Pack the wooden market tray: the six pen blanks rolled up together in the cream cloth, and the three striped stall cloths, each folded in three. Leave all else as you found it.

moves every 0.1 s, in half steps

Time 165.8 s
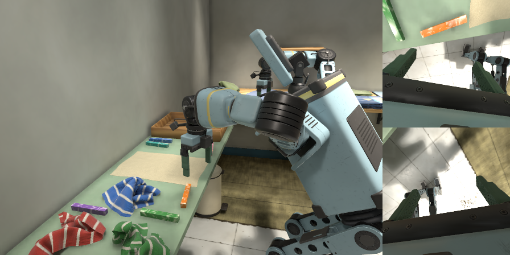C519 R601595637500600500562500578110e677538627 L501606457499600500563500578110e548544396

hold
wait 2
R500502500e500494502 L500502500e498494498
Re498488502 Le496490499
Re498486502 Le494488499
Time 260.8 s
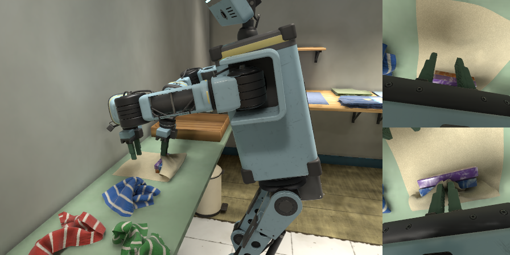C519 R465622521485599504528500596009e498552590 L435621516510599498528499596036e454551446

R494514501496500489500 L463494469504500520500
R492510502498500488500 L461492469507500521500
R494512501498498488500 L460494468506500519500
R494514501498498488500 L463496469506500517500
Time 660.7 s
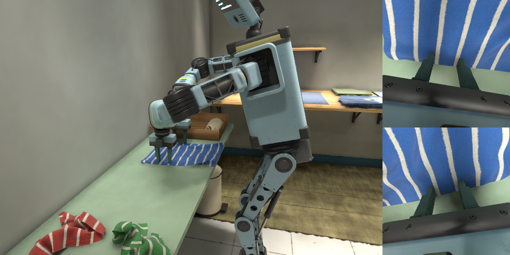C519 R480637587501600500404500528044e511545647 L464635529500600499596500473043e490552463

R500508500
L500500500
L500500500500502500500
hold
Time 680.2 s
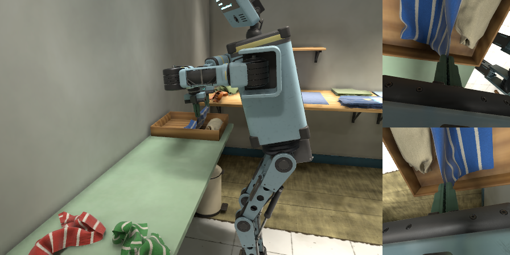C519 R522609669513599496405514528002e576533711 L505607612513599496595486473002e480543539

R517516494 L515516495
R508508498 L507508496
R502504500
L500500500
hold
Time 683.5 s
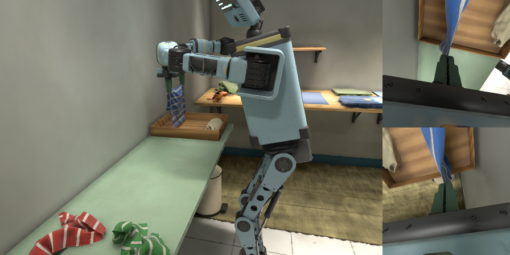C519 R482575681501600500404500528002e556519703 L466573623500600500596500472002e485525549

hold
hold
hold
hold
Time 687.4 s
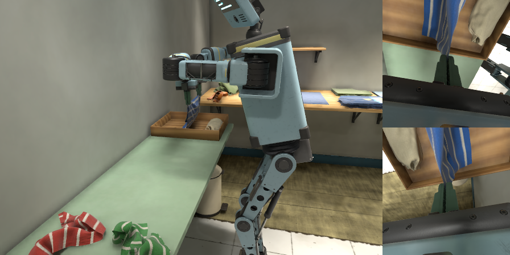C519 R509592672506600499404506528002e573527710 L493590615506600499596494473002e480533539

R527530492 L525530493497500497500
R525532495499500496500 L527532494499500494500
R525532493499500496500 L525532493
R525532491499500496500 L523532491499500496500
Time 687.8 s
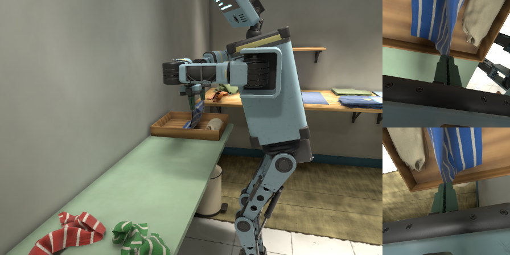C519 R515599671509600498404509528002e575530711 L498597614509600498596491473002e480538539

R523532493499500496500 L523532493499500496500
R523532495499500496500e502504500 L525532493499500496500
R525532493499500496500 L525532493499502496500
R523530493499500496500 L523530493499500496500
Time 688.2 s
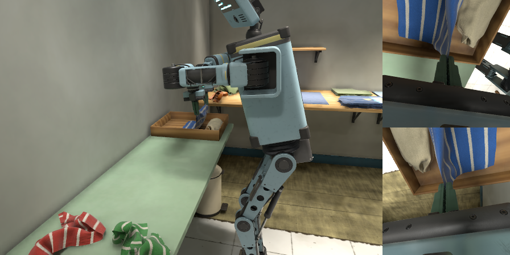C519 R521606669512599497405512528002e576531711 L504605612512599497595488472002e480542539

R520526496497500497500 L519526494499500496500
R511516496 L514516497e502504502
R505508497500500498500 L506508499500500498500
R502502500 L502502500
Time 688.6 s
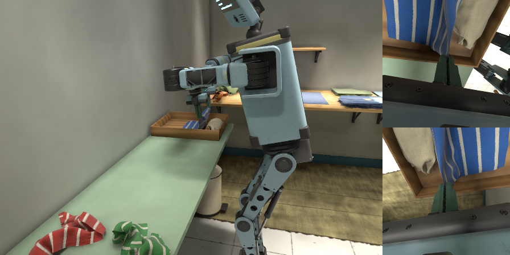C519 R524610668514599496405514528002e577533711 L507608611514599496595486472002e480544539

hold
hold
hold
R500500500
R500502500 L498502500
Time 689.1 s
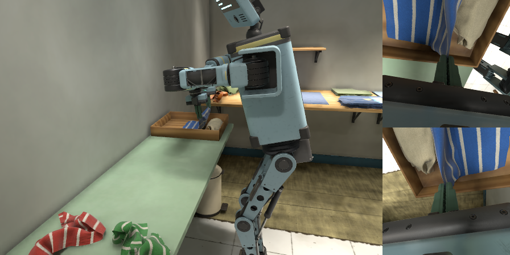C519 R524610668514599496405514528002e577533711 L507609611514599496595486473002e480544539

R496508501500500498500 L496508501500500498500
R490514502499500496500 L492514502499500496500
R482516504499500494500 L485516505497500495500
R477514507498500492500 L475514507496500493500
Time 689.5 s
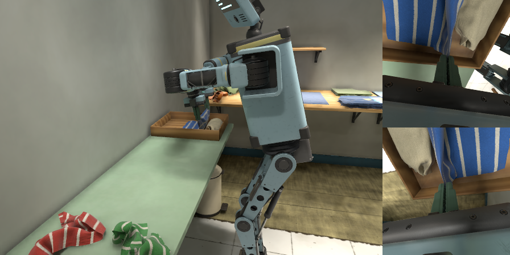C519 R521613669517598495406518528002e574533711 L504611612517598495595482473002e481546540

R471510508496500493500 L470510511498500492500
R467504509497500495500 L468506511499500494500
R465504509499500496500 L467502509499500496500
R465504509499500496500 L465502509499500496500
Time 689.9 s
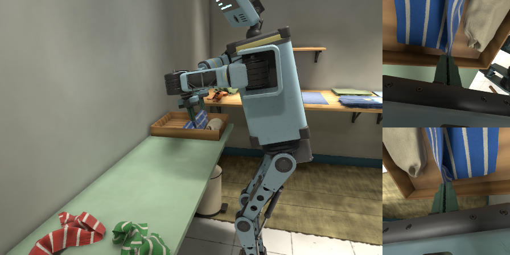C519 R514614671522597494407523527002e566534709 L497613614522597494594477473002e482548541

R465506509499500494500 L466506511501500494500
R467508509497500495500 L468510511501500494500
R467512509495500497500 L467512509501498496500
R467514509496502499500 L469514509503498495500
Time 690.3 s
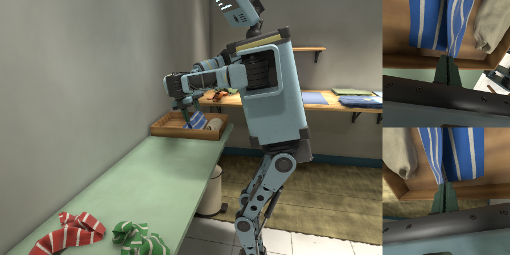C519 R506617673525596491407527527002e559535706 L489615616526596495593473474002e483550543

R469516509496502499500 L469516509
R471520508496500499500e473506487 L471520508502500498500
R473524508496500499500 L473522510502500498500
R475524507498502498500 L475524509503498497500
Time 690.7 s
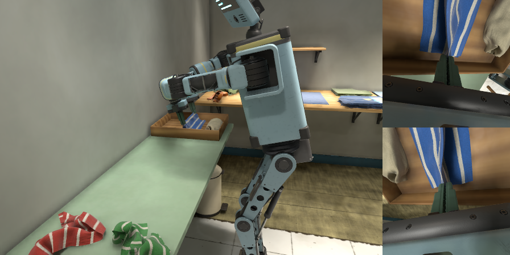C519 R500621675526596488408529527002e554538703 L483619618529596496592471473002e485553546

R477526505498502498500 L475526507
R478530505 L478530505502500498500
R481532506498500500500 L483532506502500500500
R485532505 L485530505
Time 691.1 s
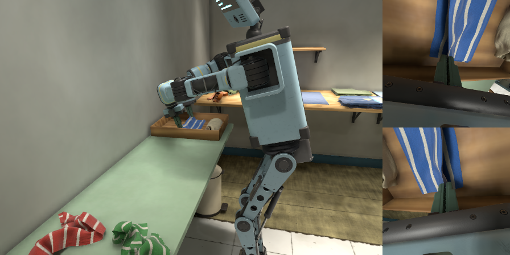C519 R496628677527595486408530527002e549542700 L479626619530595498592470474002e488557549

R488524502 L489524504502500500500
R492516502498500500500 L490516502
R496508501 L496510501
hold
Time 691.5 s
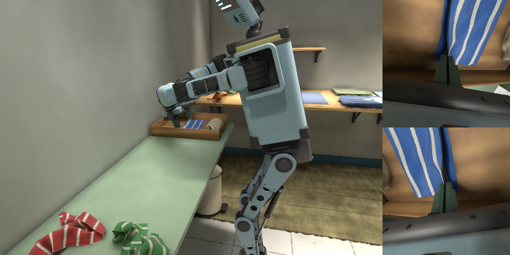C519 R494631677527595485408530527002e547544699 L477629620530595499592470473002e490559552

R500500500
hold
R500500500500500500528 L500500500500500500528
R500502500
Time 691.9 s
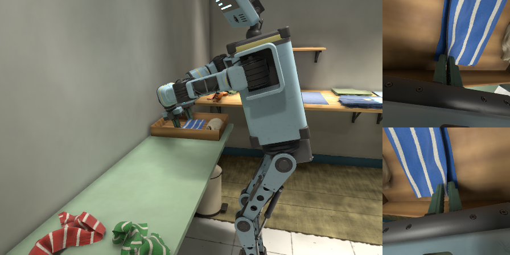C519 R494631677527595485408530527018e547544699 L477629620530595499592470473011e490559552

L498502500
R498502500
R498502500
hold
hold
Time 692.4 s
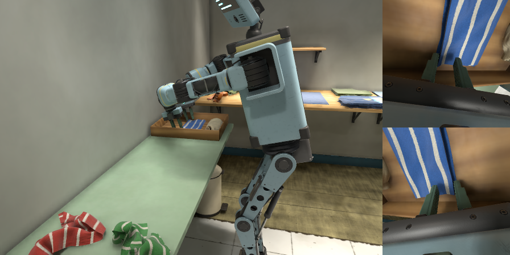C519 R494631677527595485408530527030e547545699 L477630620530595498592470473030e490559552

R496486501500500502500 L496488501500500502500e494486499
R494470501501500504500 L492472502501500504500
R493456504504500507500 L492456500501500506500
R495448505504500509500e517466513 L494448499502500510500
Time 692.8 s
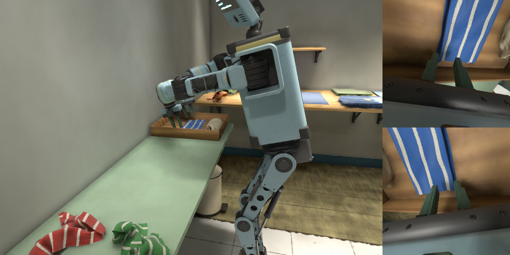C519 R493626677523596486407526527030e549542700 L476624620528596499592473473030e488555550

R498442502504500511500 L496444499503500514500
R502444502507500515500 L500444498503500516500
R504458501507500513500 L502458498501500512500
R502470500504500507500 L502470500500500508500
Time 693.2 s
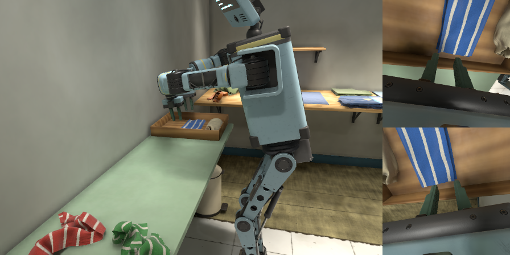C519 R493614678514599491405516528030e555535704 L475613620517598501595484473030e484548545

R500484500501500504500 L502486500501500504500
L500494500
hold
hold
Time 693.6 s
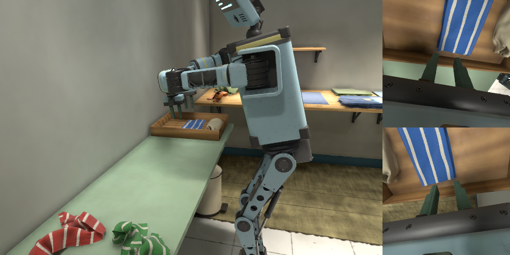C519 R493612678512599491405514528030e556534705 L476611620515599501595485473030e483546544

L500492480498492502510
L499482455499484506500e475478448
L498472431498478509500e467468423
L498464415496472509500e469466411
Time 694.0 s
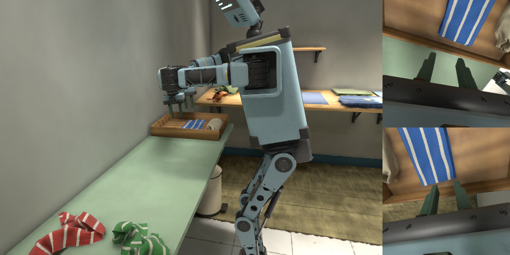C519 R493612678512599491405514528030e556534705 L476606608510599502599490486040e478542534

L497462411496468509500e474468407
L497460411496468511500e483466410
L499464408496468509500e489468410
L497466411498468509500e494470415
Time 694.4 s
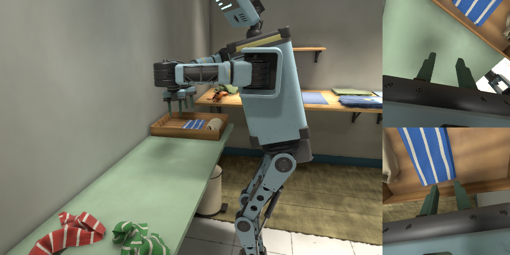C519 R493612678512599491405514528030e556534705 L475597589502600501599498511040e474535514

L497476411497466505500e499480416
L498486415498464500500e505488417
L498490415500464498500
L501492416500466498500
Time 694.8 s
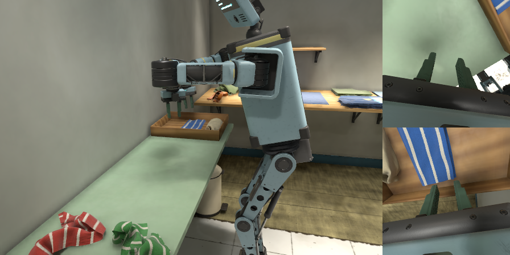C519 R493612678512599491405514528030e556534705 L475594569500600501593499537040e475532495

L501492416498466500500
L499492416498466500500
L501492416500464498500
L501492416500464498500e534492419
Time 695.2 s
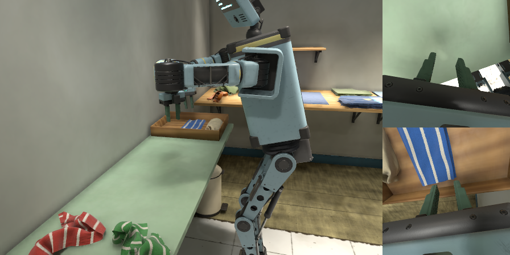C519 R493612678512599491405514528030e556534705 L475592551500600501580499561040e480531476

L499492416498466500500e539490422
L499492416498466500500e545496421
L501492416500466500500
L501492416500466500500
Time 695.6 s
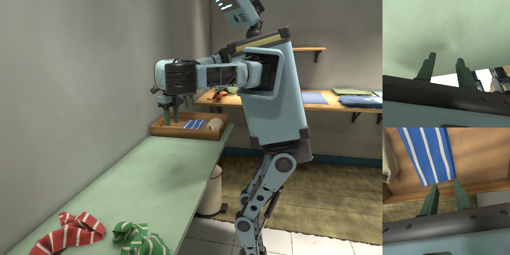C519 R493612678512599491405514528030e556534705 L475591532500600501561499579040e490531459

L499490416500466500500
L499492416500466498500
L499494416498466498500
L499492416498464500500
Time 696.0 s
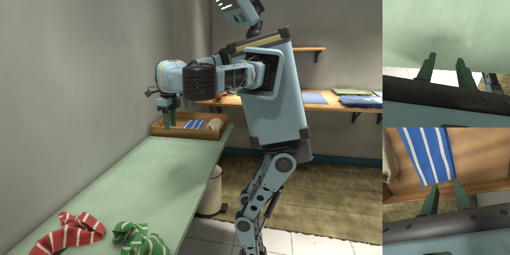C519 R493612678512599491405514528030e556534705 L474589513500600501538499593040e504532444

L499492418500464500500
L499492416500466500500
L498494415498466500500
L494496415498466500500
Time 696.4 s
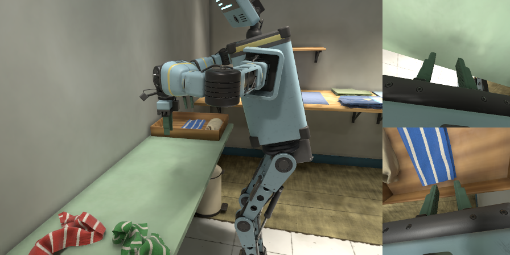C519 R493612678512599491405514528030e556534705 L474587494500600501512499599040e519534434

L490502416500466500500
L486504415500466500500
L484506415500464500500
L484506415498464498500
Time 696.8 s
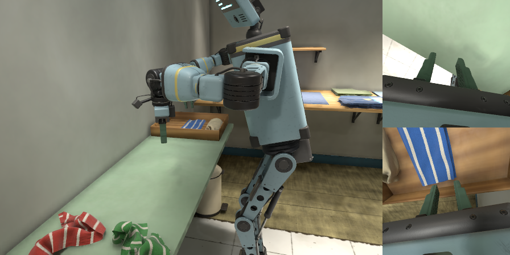C519 R493612678512599491405514528030e556534705 L471588476500600501484499599040e531535429

L484506415498466500500
L482506416500466500500e530508489
Re498496498 L484506414500466500500e525510495
L484506415498466500500e520508496
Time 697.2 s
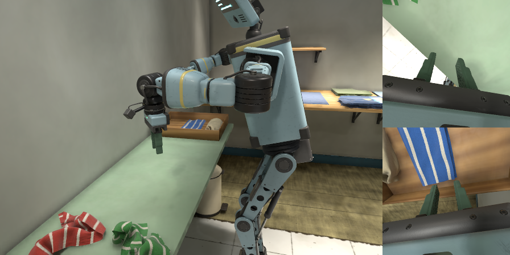C519 R493612678512599491405514528030e556534705 L467589456500600501459499591040e538537427

L482504416498466500500
L484508415498464500500
L482504416498464502500
L484506414500466500500
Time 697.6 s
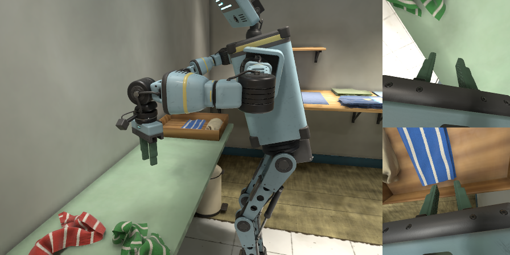C519 R493612678512599491405514528030e556534705 L464591437500600500436499577040e540537426

L484506414500466500500
L483506418498468500500
L486504435498474500500
L491502457498482500500
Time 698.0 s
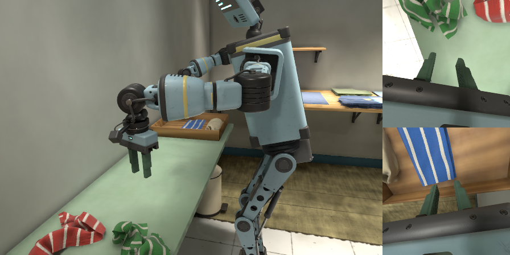C519 R493612678512599491405514528030e556534705 L461592421500600501421500561040e538536427

L497500478498490500500
L499500494
hold
hold
L498512500500492500496
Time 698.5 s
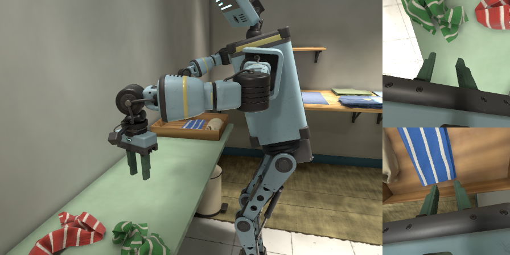C519 R493612678512599491405514528030e556534705 L460592420500600500419500559040e537536427

L496524501500484500500
L494534501500476500500
L492540500500468500500
L492544500500466500500
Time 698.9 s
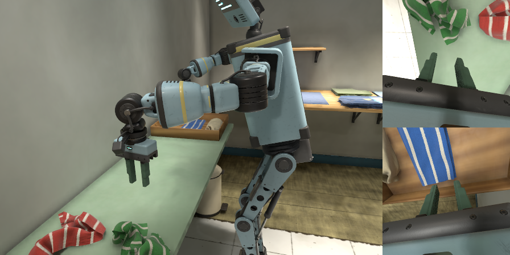C519 R493612678512599491405514528030e556534705 L459599420500600500410500543036e535536428

L492544500500466502500
L492544500500466502500
L492544500500466500500
L492544500500466500500
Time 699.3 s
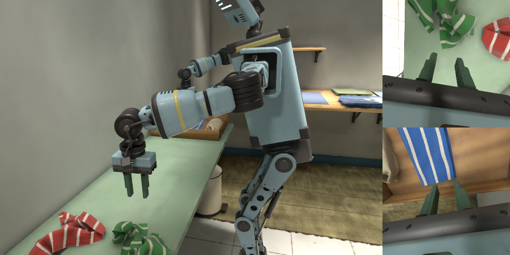C519 R493612678512599491405514528030e556534705 L457609420500600500402500518036e532537429

L492546500500468500500
L494552499500470500500
L496554499498474500500
L498548498498482500500
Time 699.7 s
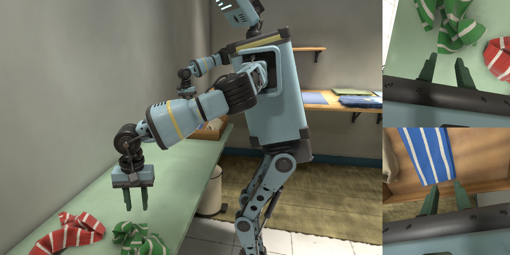C519 R493612678512599491405514528030e556534705 L456620419500600500400500495036e527538430

L498536500500488502500
L500518500
hold
hold
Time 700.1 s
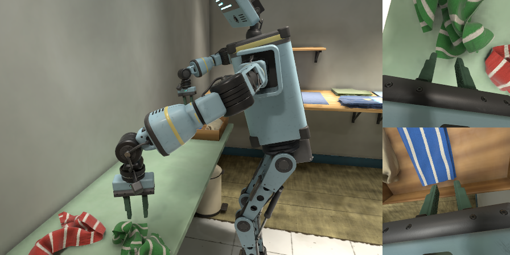C519 R493612678512599491405514528030e556534705 L455625419499600500401499489036e525539431

L499520504500492500500
L500540508500486500500
L502548508500490500500
L501546504
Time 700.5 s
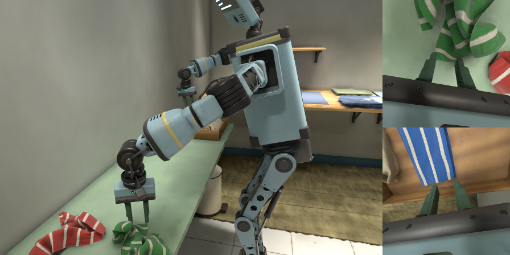C519 R493612678512599491405514528030e556534705 L455632421499600500401499483036e523540432

R500500500 L500528502
hold
L500500500
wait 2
L500502500
L500504500
L500506500
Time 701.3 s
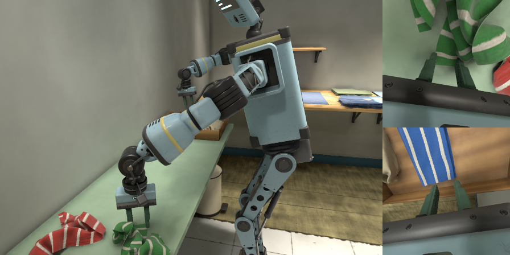C519 R493612678512599491405514528030e556534705 L455636421499600500402499483036e521541433

hold
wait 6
L500506500500500500500
hold
hold
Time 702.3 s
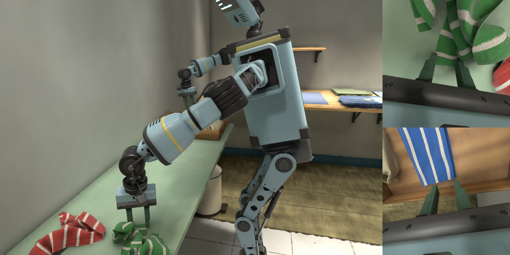C519 R493612678512599491405514528030e556534705 L455636421498600499402498482036e521541433

L500506500500500500490
L500506500500500500490
L500506500500500500490
L502506500500502500490
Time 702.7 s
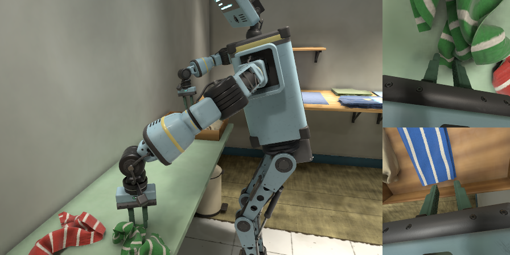C519 R493612678512599491405514528030e556534705 L455636421498600499402498482019e521541433

L502506500500502498490
L500508500500500498491
hold
L502506502
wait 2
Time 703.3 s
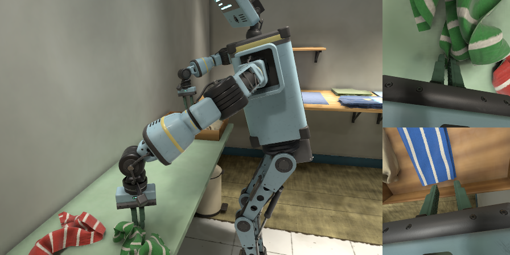C519 R493612678512599491405514528030e556534705 L455636421498600499402498483008e521541433

hold
L502506500502500500505
hold
L502506500500500498496
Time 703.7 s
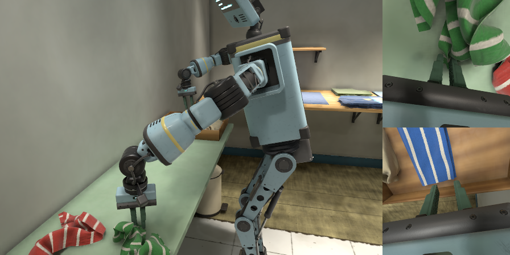C519 R493612678512599491405514528030e556534705 L455636421498600500402498482012e521541433

hold
hold
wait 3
L502508500500500500495
hold
